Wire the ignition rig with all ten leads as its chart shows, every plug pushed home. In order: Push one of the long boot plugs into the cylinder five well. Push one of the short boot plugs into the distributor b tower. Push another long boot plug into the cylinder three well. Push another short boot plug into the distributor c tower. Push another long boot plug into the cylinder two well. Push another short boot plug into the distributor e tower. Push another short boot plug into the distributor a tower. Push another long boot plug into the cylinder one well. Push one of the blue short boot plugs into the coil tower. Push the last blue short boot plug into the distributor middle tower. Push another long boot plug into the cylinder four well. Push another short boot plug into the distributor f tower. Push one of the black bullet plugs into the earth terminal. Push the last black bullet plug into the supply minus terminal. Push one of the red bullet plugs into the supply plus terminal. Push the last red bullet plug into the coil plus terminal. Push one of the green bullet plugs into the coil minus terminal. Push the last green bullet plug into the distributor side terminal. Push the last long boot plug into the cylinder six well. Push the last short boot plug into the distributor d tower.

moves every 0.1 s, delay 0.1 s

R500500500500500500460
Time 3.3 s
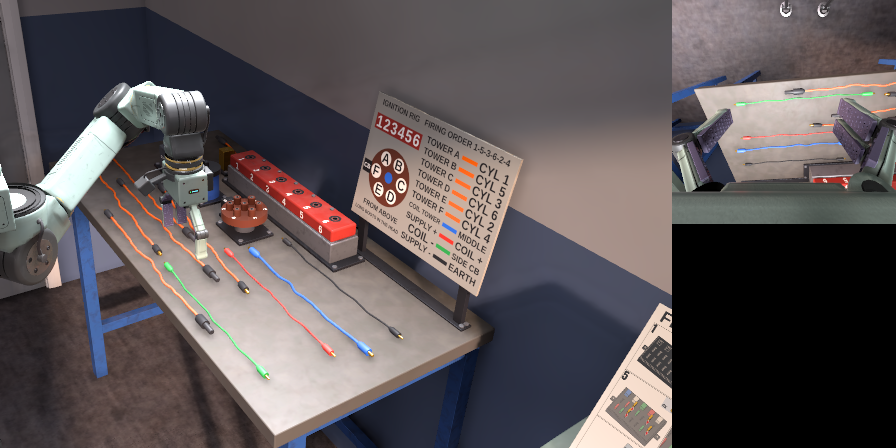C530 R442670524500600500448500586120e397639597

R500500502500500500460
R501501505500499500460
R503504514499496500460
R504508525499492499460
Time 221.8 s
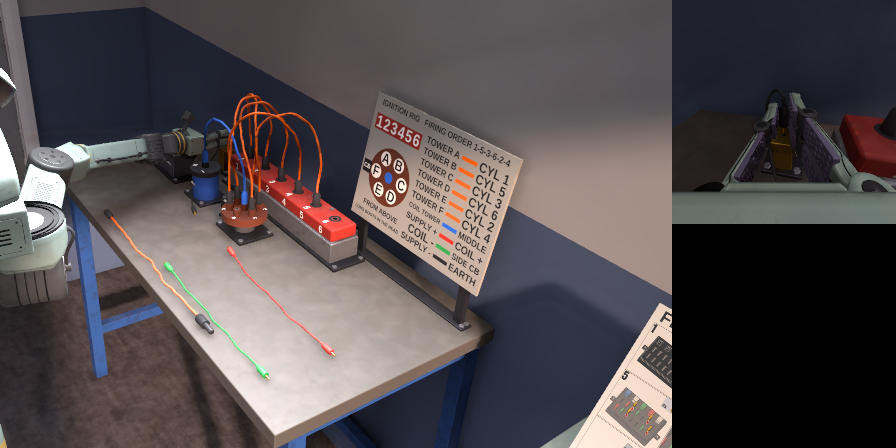C530 R431701720568512572573500431012e354676594

R499505500504501494500
R499508500504500495500
R499507500
R500507499
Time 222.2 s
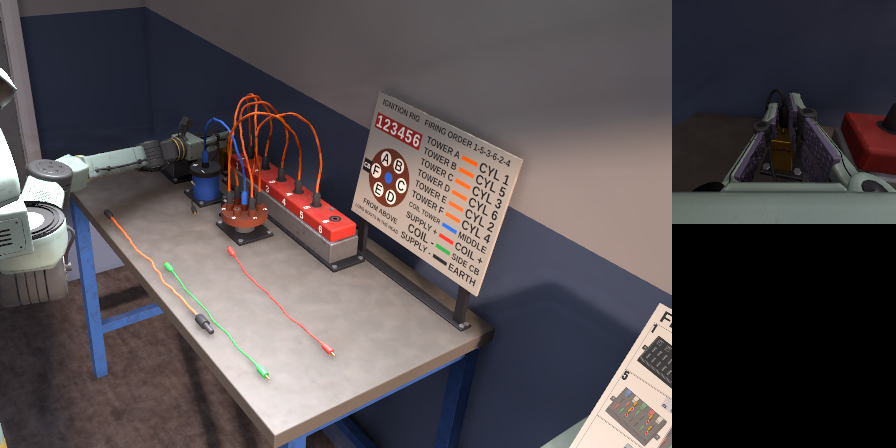C530 R431703720569505572572499431012e353684594

R500506500
R500506500499500500500
hold
hold
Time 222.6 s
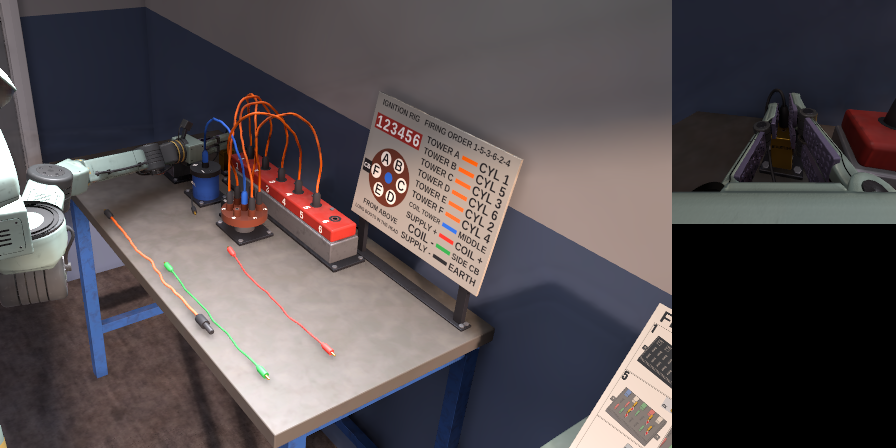C530 R431704720569504572572499431012e353685594

hold
R501508500496500503500
R502511501494500506500
R501513501
R500515501
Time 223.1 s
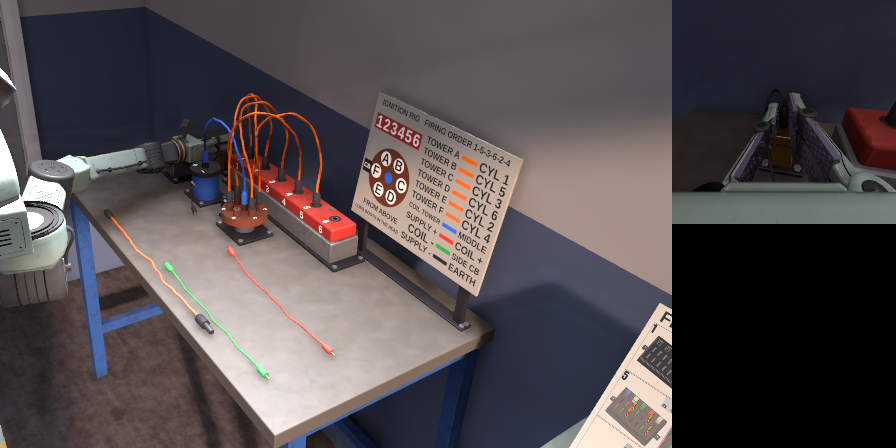C530 R431705720569510572572499431012e355681595

R500516500
hold
hold
R500507501
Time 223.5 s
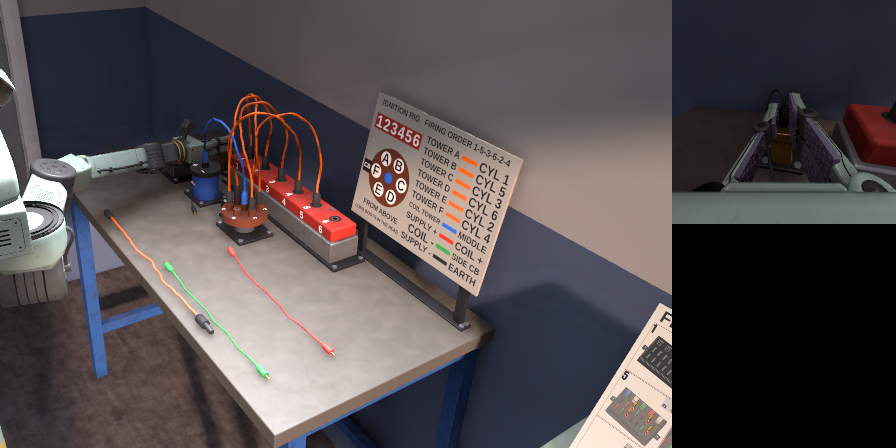C530 R431706720569509572572499431012e355683595

R500503501
R500501500
R500499500
hold
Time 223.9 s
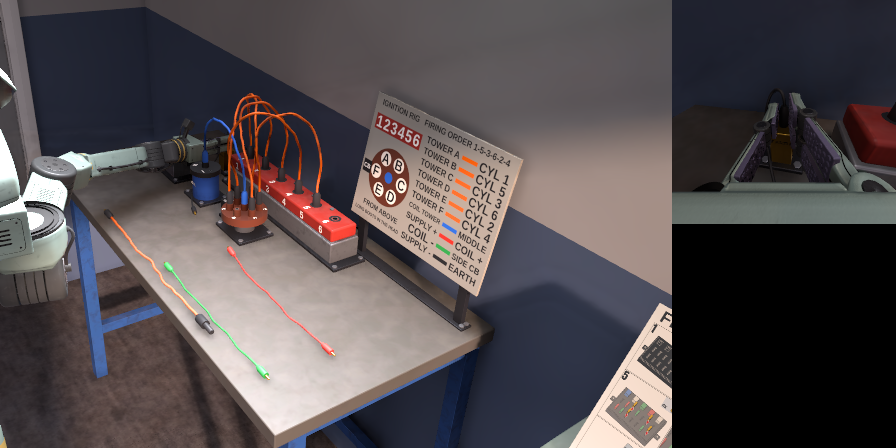C530 R431706720569511572572499431012e355681595

hold
hold
hold
R500498501
hold
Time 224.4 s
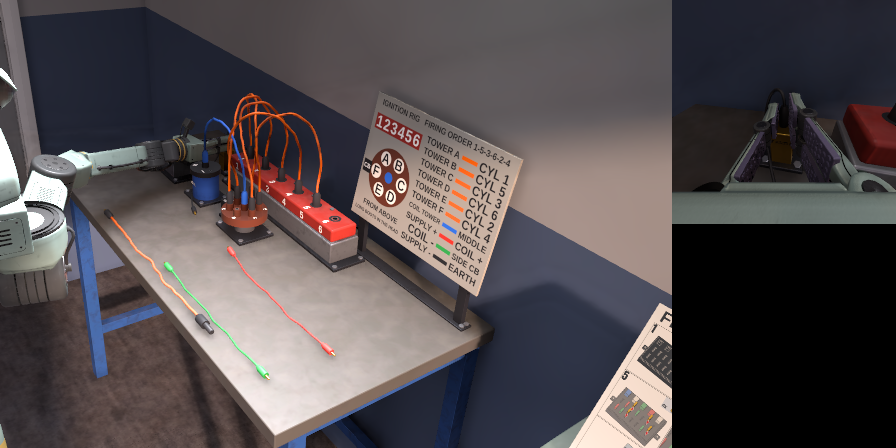C530 R431706720569512572572499431012e355680595

hold
R499499500500500500510
R499499500500500500508
hold
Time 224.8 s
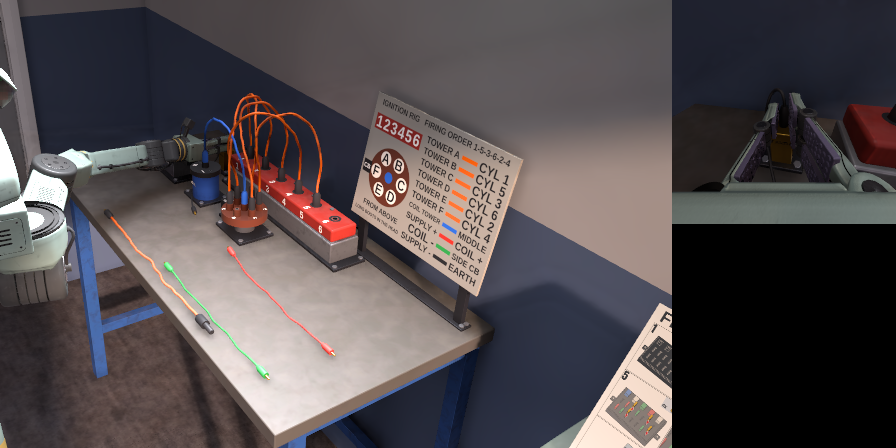C530 R431706720569512571572499431014e355680595

hold
hold
hold
hold
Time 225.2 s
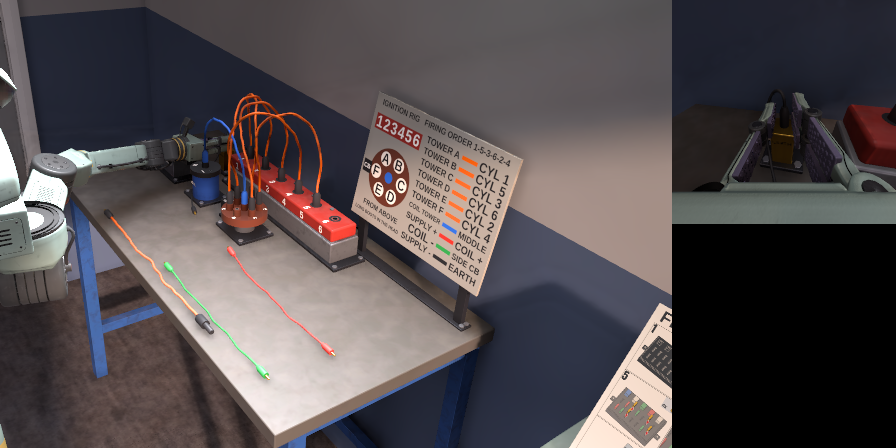C530 R431706720569512572572499431020e355680595

hold
R500501500
R501502500
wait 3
R498498499
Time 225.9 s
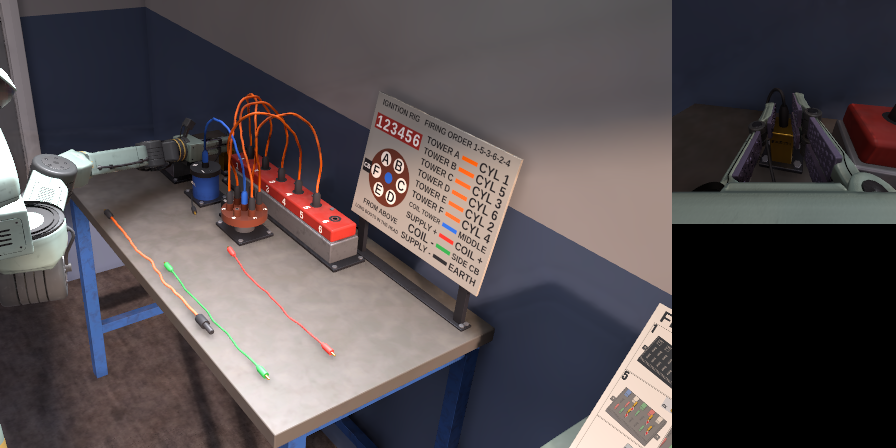C530 R431706720569512572572499431020e355680595

R496495497
R492492492
R488492487
R478491480498499499500
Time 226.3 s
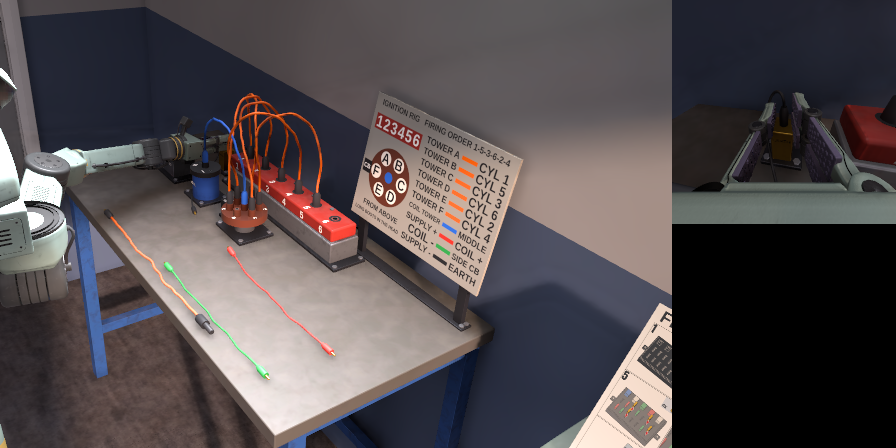C530 R428704717569512572572499431020e349678593

R471490475495497496500
R469488474487493491500
R472487476480489487500
R476487479478485485500
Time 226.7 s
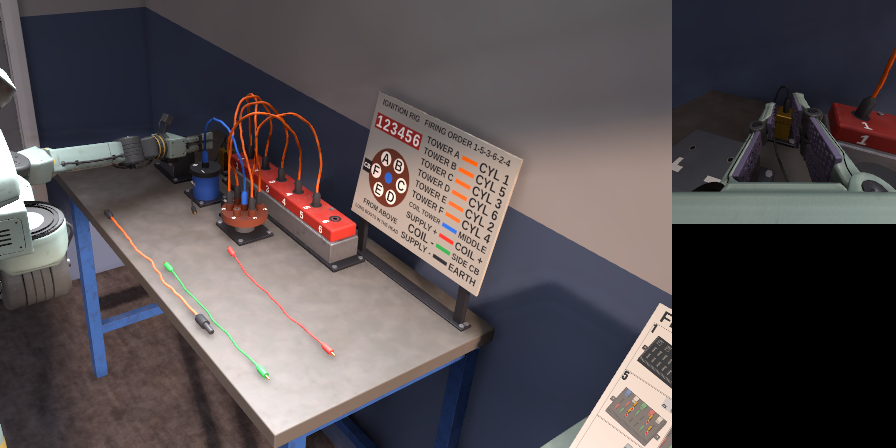C530 R416699707563517576578479441020e331673584

R477488481478484484500e473497483
R478488482479483483500e475508483
R479488483480482483500
R481488483482481483500
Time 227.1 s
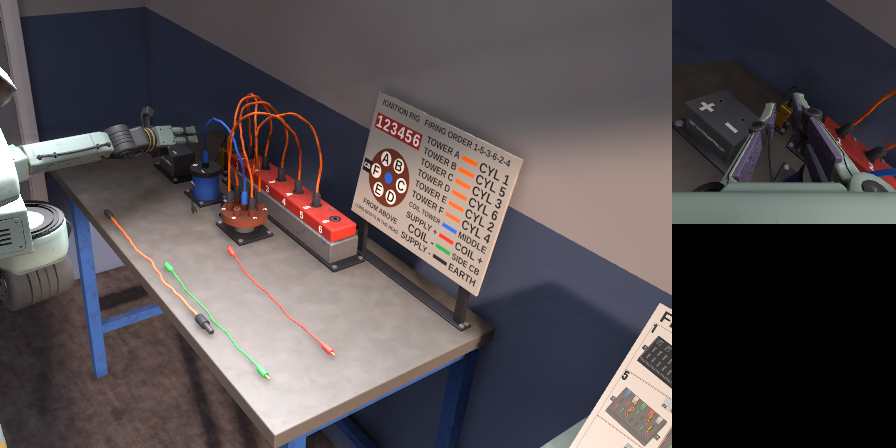C530 R407694699548527584580447471020e321675577

R482487483483480482500
R483488484484479481500
R485488485485479481500
R488489484487478481500
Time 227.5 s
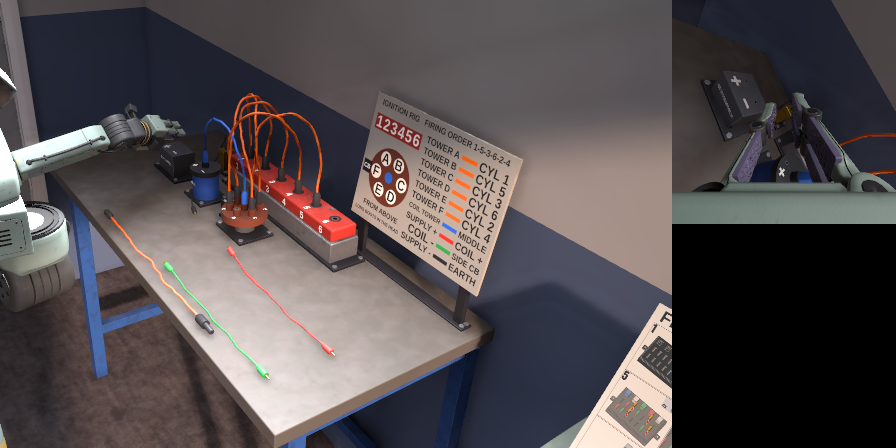C530 R400688692531536588565425507020e317681575

R490489483488477482500
R494490483488477482500e507499506
R497490482488476482500e511494511
R502491479488476484500e516490513
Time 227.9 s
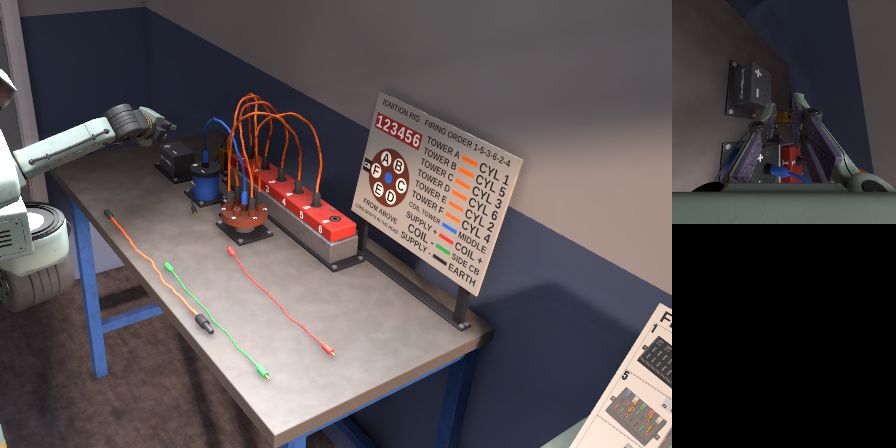C530 R396684684512544589536415538020e320682577

R509491476487477487500
R519495471484483496500
R527501468481492505500
R529506469479504513500
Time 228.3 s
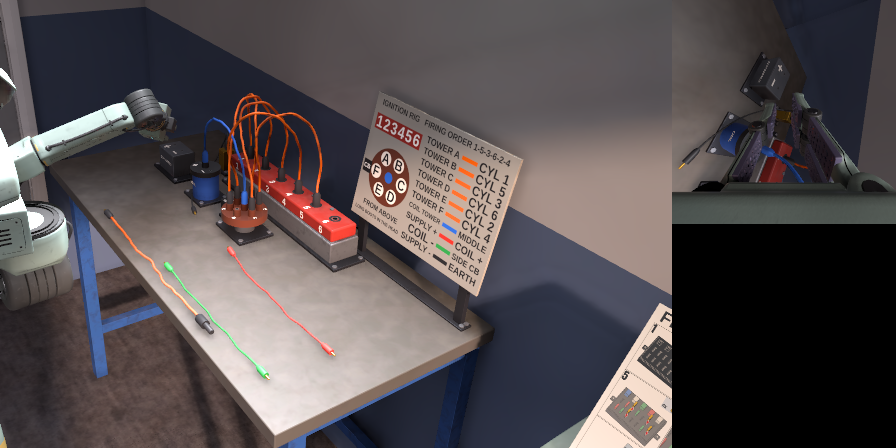C530 R403682673497561579518423561020e330674584

R525510474480513517500
R520513478482520517500
R516516481484522515500
R513517482485524514500e506494502
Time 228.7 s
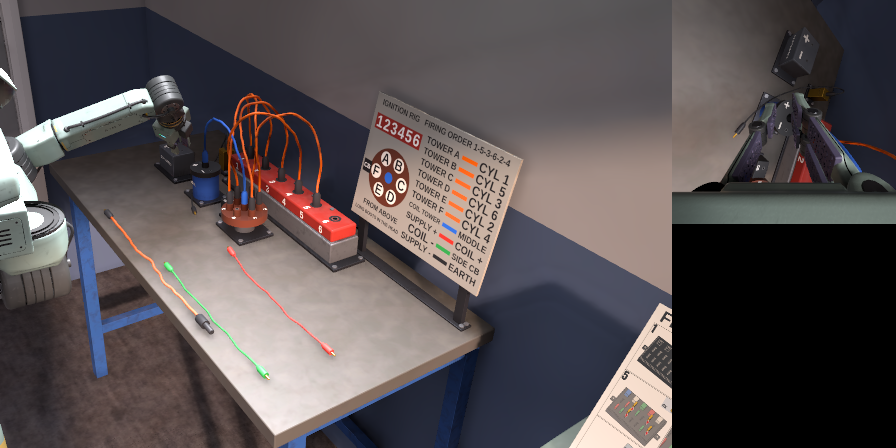C530 R412687663497579561550448569020e337668587

R512519483485525513500e506495502
R510521484486525511500
R509524484486526510500
R507526485486526508500
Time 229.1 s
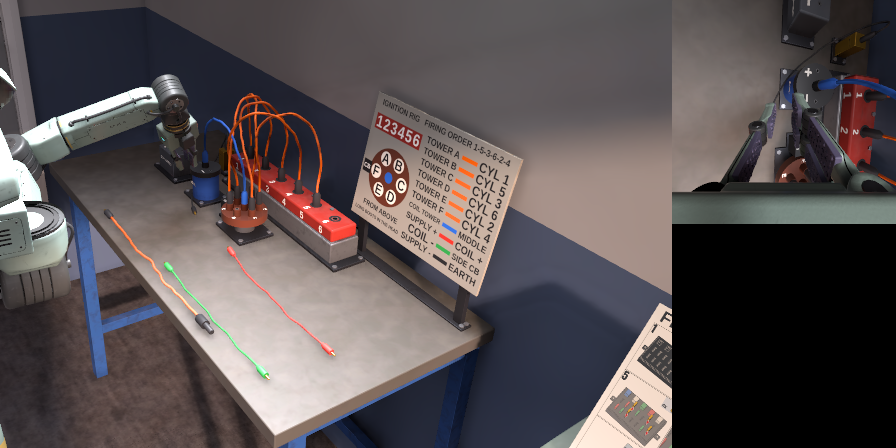C530 R416695656502590544580472553020e339668588

R507530486486526507500
R507535488488522505500
R506537489490517503500e502516502
R504532493494509501500
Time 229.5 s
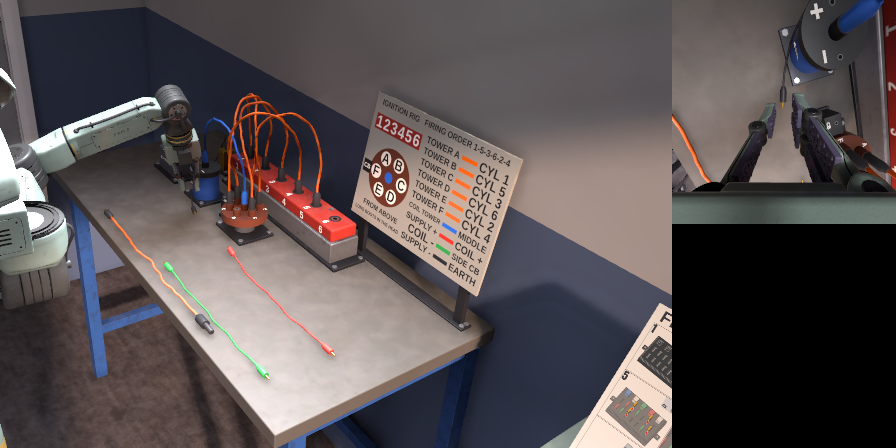C530 R419709651507596526595486529020e341675590

R502524498
R501515500
R500508501
hold
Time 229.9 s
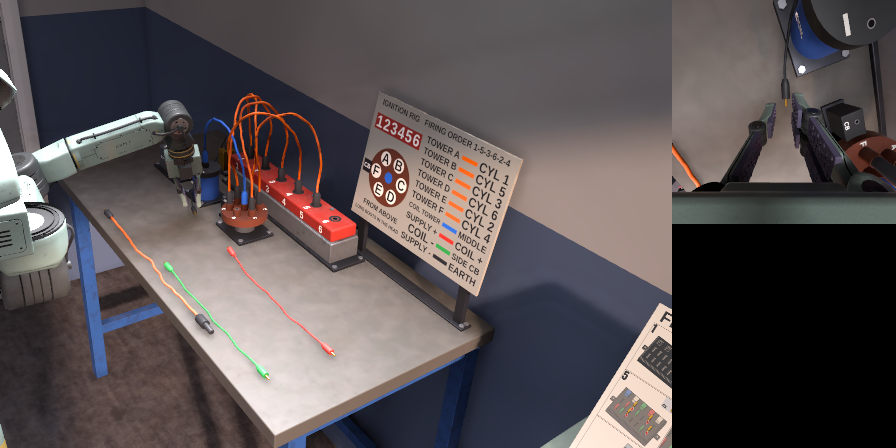C530 R420716650507597523595486527020e341679590

hold
hold
R501501503494499502503
R502502506488498503500
R502504511485498504500
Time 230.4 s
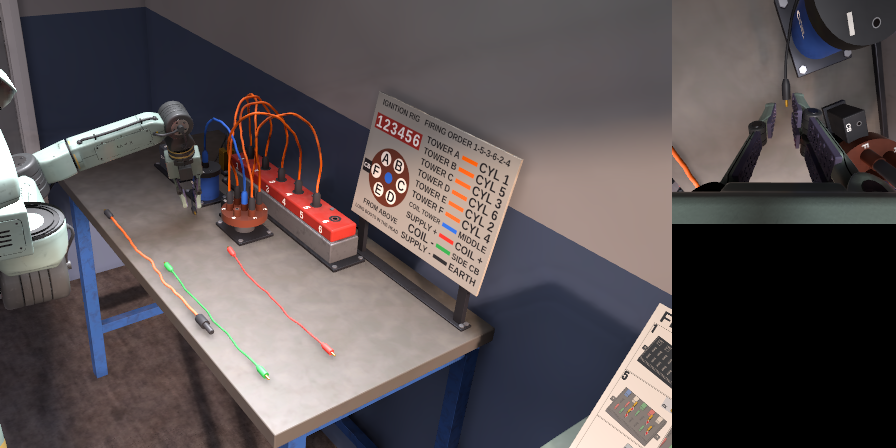C530 R420717651506598518595489528023e345678592

R500506514485497504500
R498509514489498503500
R497511513494499502500
R497510511
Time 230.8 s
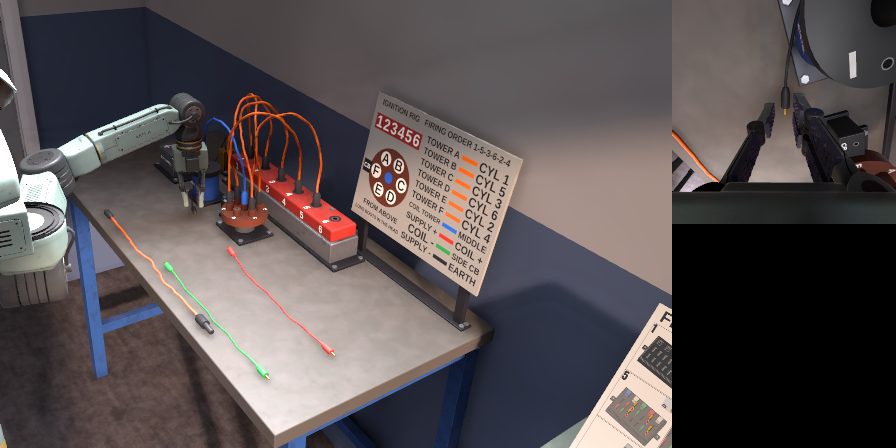C530 R420720657501600499595499532023e357677595

R498508509
R499504505500500500500
R499502502
hold
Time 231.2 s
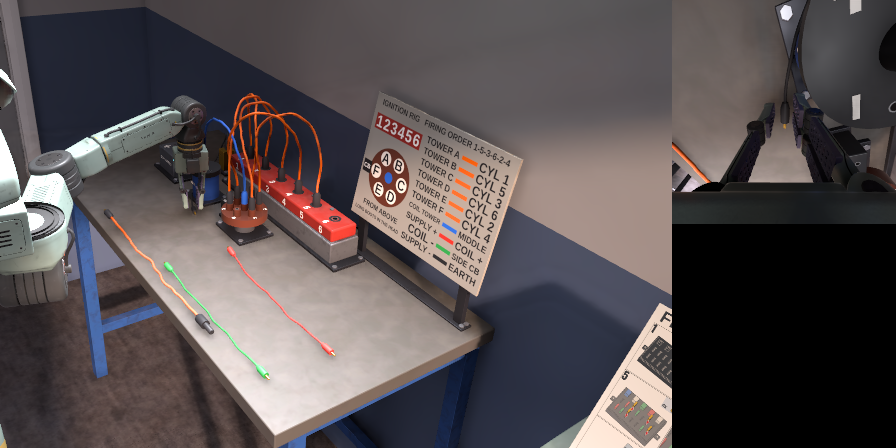C530 R419722659501600498595500532023e358678595

hold
R497501500
R493501498
R491501497e490497498
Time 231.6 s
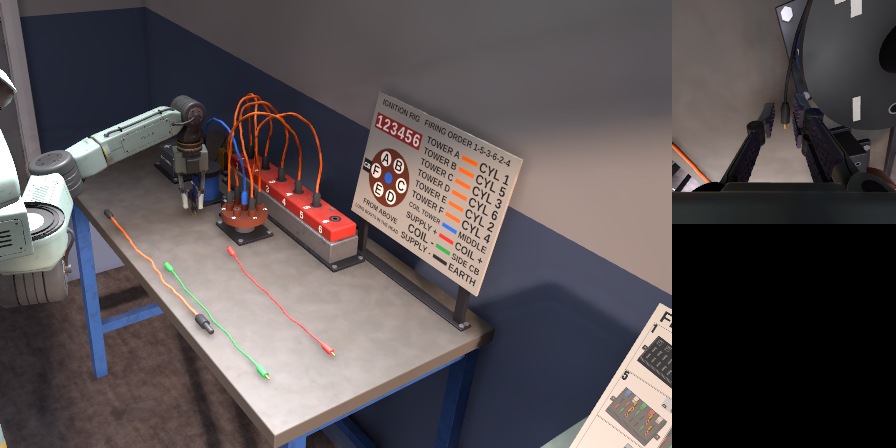C530 R418723659501600498595500532023e357678595

R493500497e491496498
R495501499e495499499
R499503500
R500506500
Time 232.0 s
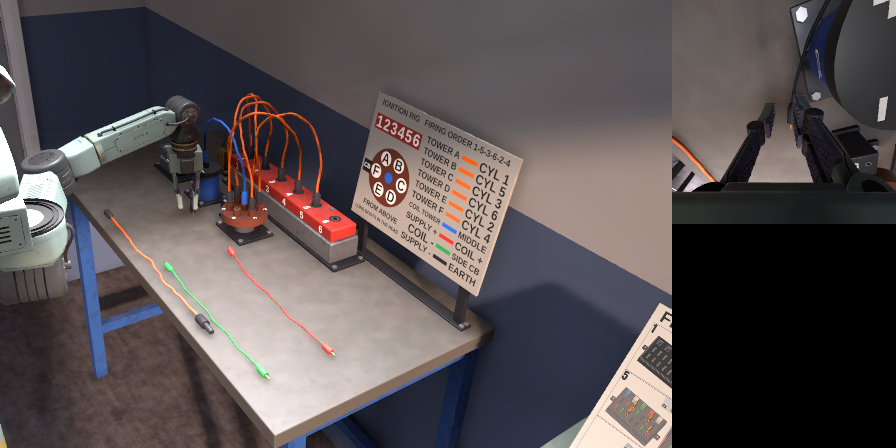C530 R416722658501600498595499532023e354678594

R500509500
R499509500
R499509500
hold
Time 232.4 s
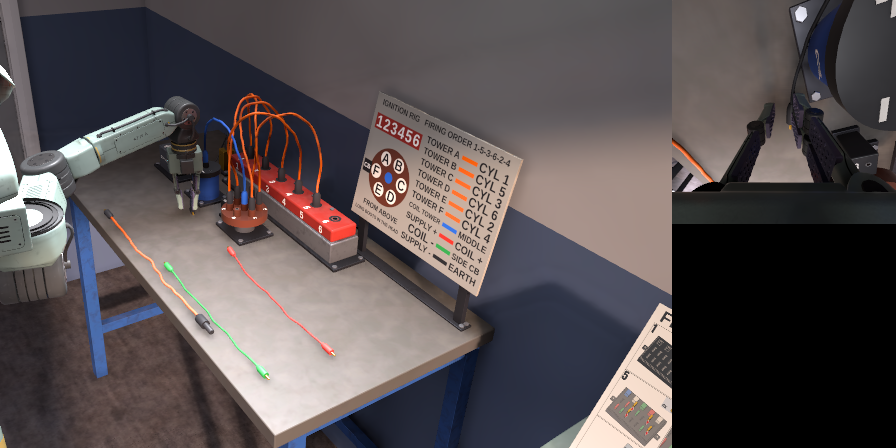C530 R416723658502600499595499532022e354678594

R499508500500500502497
hold
hold
hold
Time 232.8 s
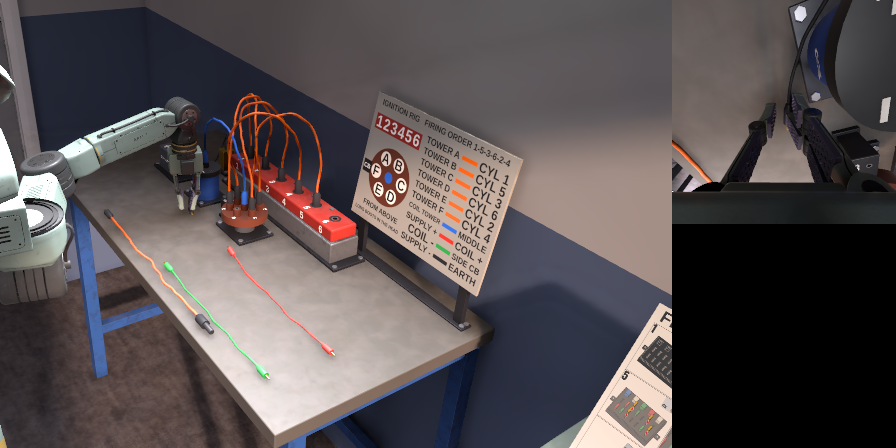C530 R416723659501600499595499532019e354678594

R499507500499500501500
hold
hold
hold
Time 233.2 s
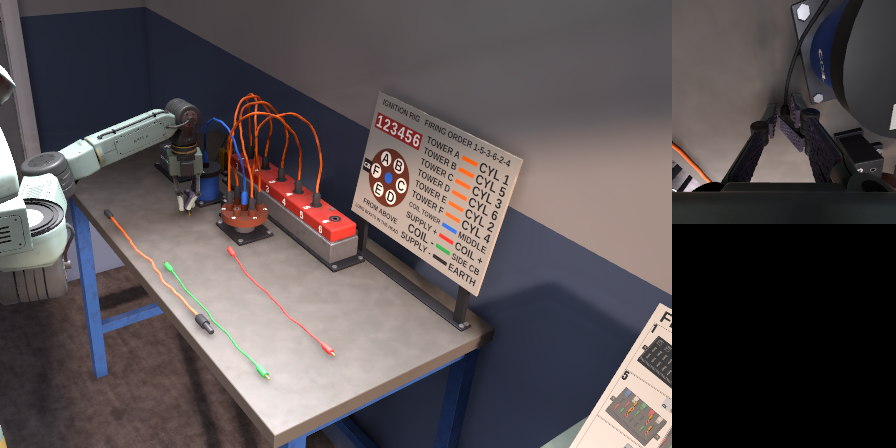C530 R416724658501600498595500532016e354679594

hold
hold
hold
R501497499
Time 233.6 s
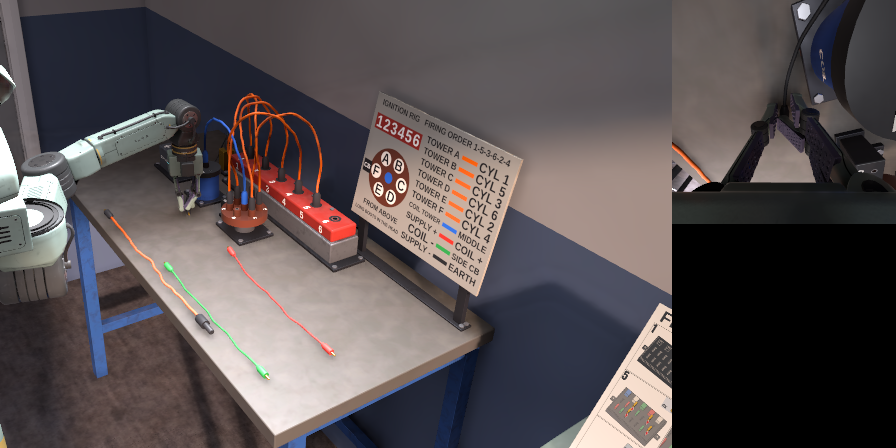C530 R416725658501600498595500532016e354679595

R501492498
R501489498
R501489498
hold
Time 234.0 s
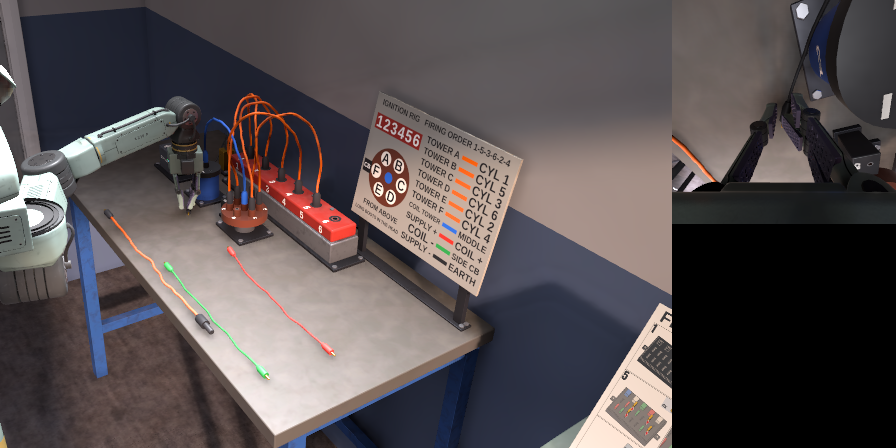C530 R416721658501600498595500532018e354677594

hold
R500500500
hold
hold
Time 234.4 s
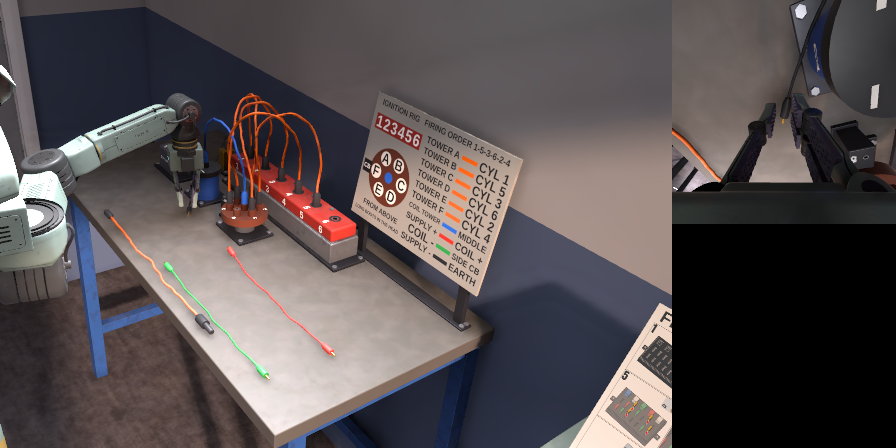C530 R416720657500600498595500532021e354677595

R500500500500500500505
hold
hold
hold
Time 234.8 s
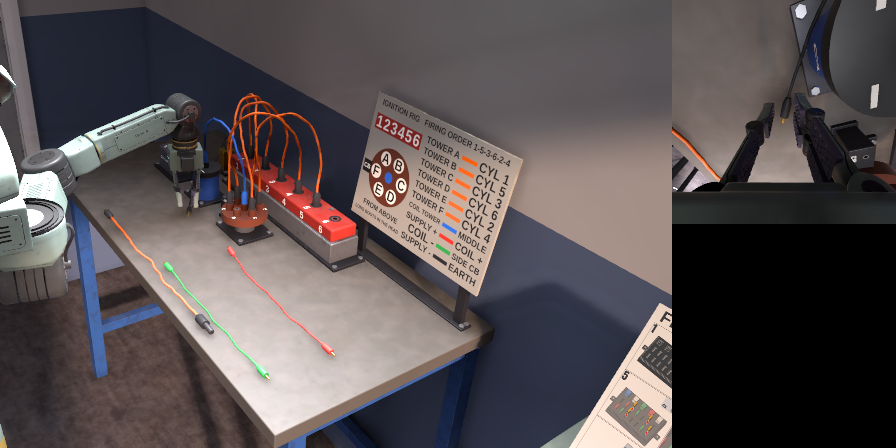C530 R416720657500600498595500532026e354677595

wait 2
R500503502501502500500
R499506503502503500500
R499510503
R500511502501501500500
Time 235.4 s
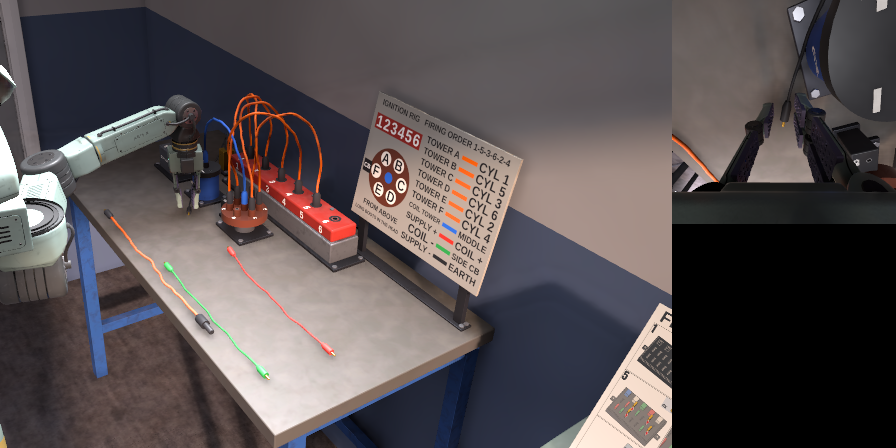C530 R416723658500600500595500530026e354678594

R501510501
R500507500
hold
hold
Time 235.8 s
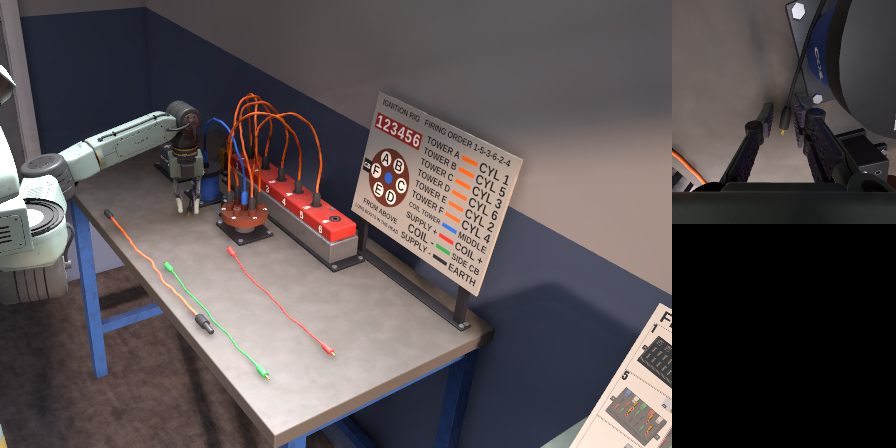C530 R416725659500600501596499529026e354680594

R500502500500500500474
hold
hold
hold
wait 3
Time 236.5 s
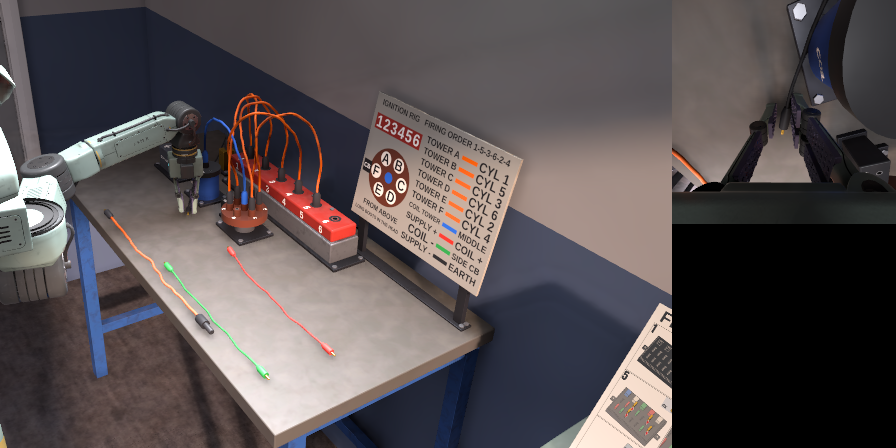C530 R416726659500600500596500529013e354680594

hold
hold
hold
R500498500
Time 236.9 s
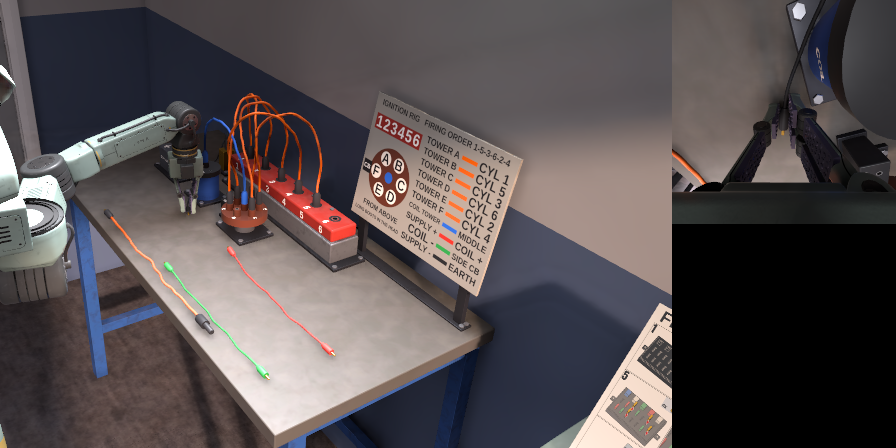C530 R416726659500600500596500529011e354680594

R500493500
R498482501
R496474503501500501500
R490472506509499505500
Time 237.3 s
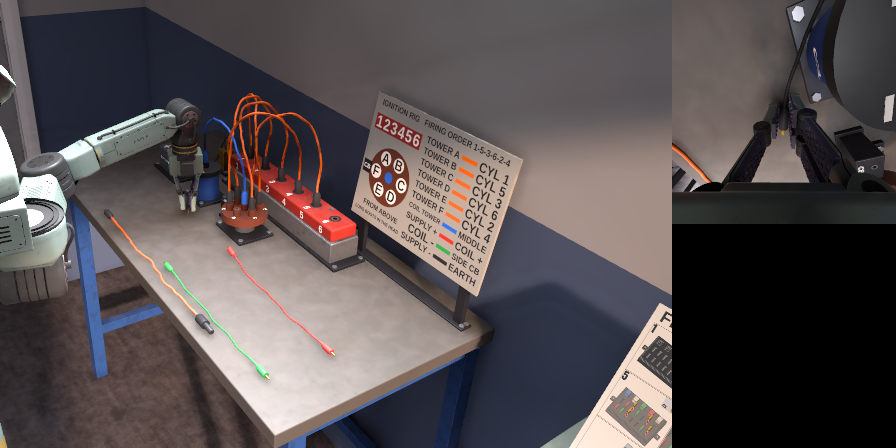C530 R415721659500600501596499529011e354677594

R485477509519498510500
R481483512527497512500e474482491
R480487515529497511500
R480491517529497509500
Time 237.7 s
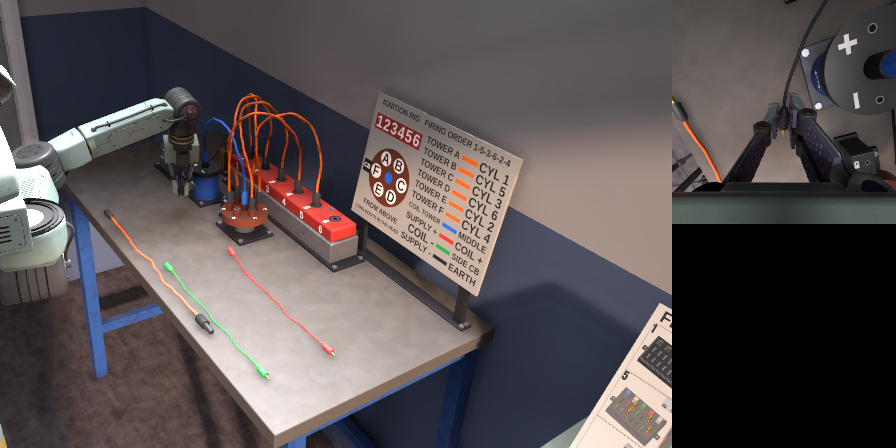C530 R409712663486595529594504533011e345670591

R481493518530497506500
R484494519531498504500
R487494520530500502500
R493493520528502501500
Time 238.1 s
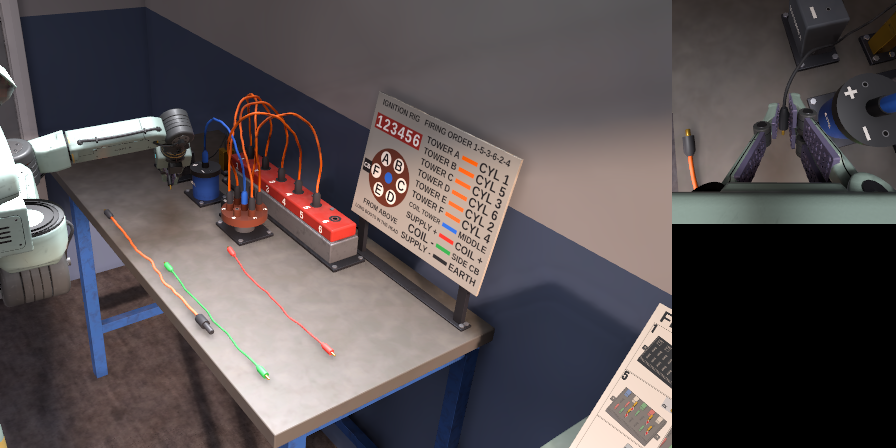C530 R401709670476573565593497537011e336671587

R497492521528504500500e483507492
R501490521527507500500e486507493
R504490522526510500500
R507489522524512502500
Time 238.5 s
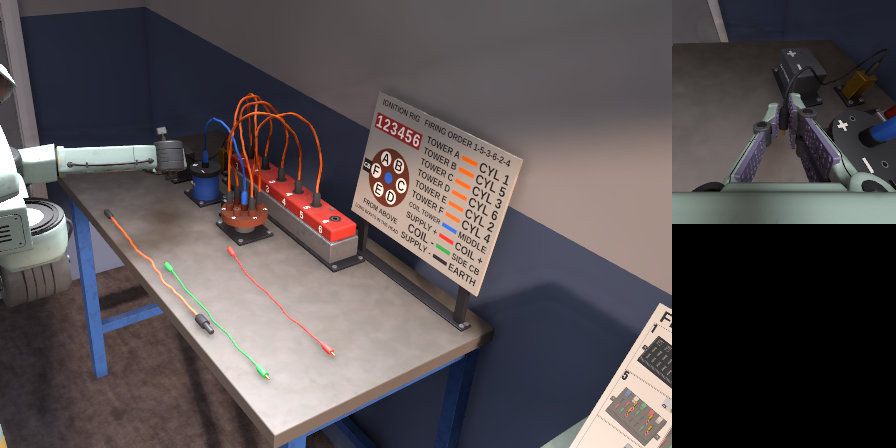C530 R400705679482542589595486527011e330674584

R508487522524514505500
R505486522523515509500
R502489523520515512500
R500496532514511512500
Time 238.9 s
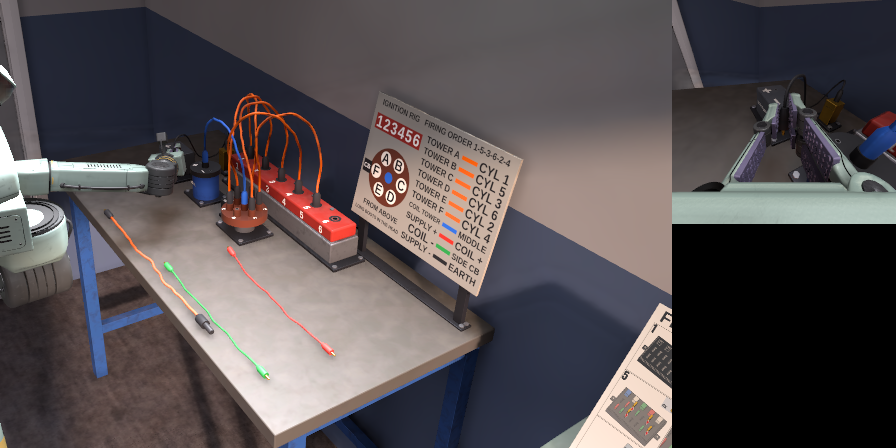C530 R403700688498510599599490503011e327678582

R499503540509506509500
R500505538505503505500
R501505529
R500503520500500501500
